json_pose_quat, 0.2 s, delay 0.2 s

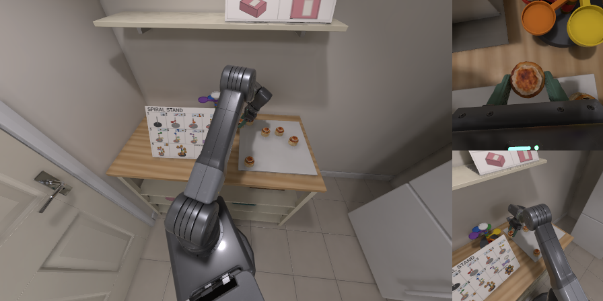R 560 -429 944, 26 43 -87, 85 -52 0, 54. Base. Head -24 50. Camera -98 -34 1578, 59 -26 -77, -41 -91 0
{"arm": {"position": [0.560, -0.429, 0.944], "rotation": [0.127, -0.842, -0.473, -0.225], "gripper": 0.054}, "base": [0.000, 0.000, 0.000], "head": [-0.420, 0.873]}

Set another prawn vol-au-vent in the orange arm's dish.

{"arm": {"position": [0.609, -0.354, 0.961], "rotation": [0.153, -0.784, -0.563, -0.212], "gripper": 0.053}, "head": [-0.422, 0.871]}
